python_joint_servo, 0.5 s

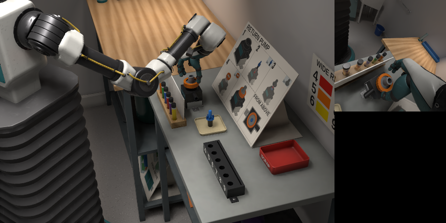R joints 37 26 75 61 -107 -74, 513 -322 121, 0 0 -100, 17 99 0, 66, tips 15 6 125, 24 87 126, 6 88 126, -10 41 66, -21 39 60. Torso joints 438. Base. Camera -806 -1240 1098, 64 51 -58, 59 -81 -6
arm.servo_j([0.649, 0.453, 1.303, 1.062, -1.864, -1.290])
arm.gripper.move(0.066)
arm.move_thumb(0.015, 0.006, 0.125)
arm.move_index(0.024, 0.087, 0.126)
arm.move_middle(0.006, 0.088, 0.126)
arm.move_ring(-0.010, 0.041, 0.066)
arm.move_little(-0.021, 0.039, 0.060)
torso.move(0.438)
base.move(0.000, 0.000, 0.000)

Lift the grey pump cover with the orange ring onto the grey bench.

arm.servo_j([0.348, 0.483, 1.729, 0.788, -1.471, -0.420])
arm.gripper.move(0.054)
arm.move_thumb(0.015, 0.015, 0.125)
arm.move_index(0.024, 0.082, 0.125)
arm.move_middle(0.006, 0.081, 0.125)
arm.move_ring(-0.010, 0.040, 0.066)
